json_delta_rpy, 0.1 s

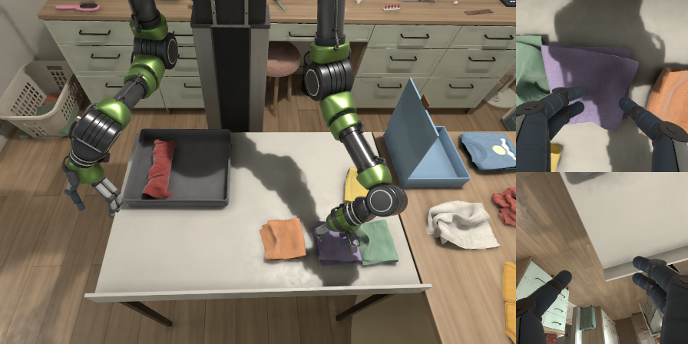R 465 -351 161, 42 0 -91, 20 98 9, 77, tips 0 -48 145, 12 46 146, -12 46 146. L 522 294 52, 1 0 -100, -1 -100 0, 43, tips 0 31 146, 12 -30 147, -12 -30 147. Base. Camera 828 35 868, -55 5 -83, 4 100 3

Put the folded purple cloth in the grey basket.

{"right": {"grip": 0.62}, "left": {"position": {"x": -0.2, "y": 0.1, "z": -4.2}, "grip": 0.35}}
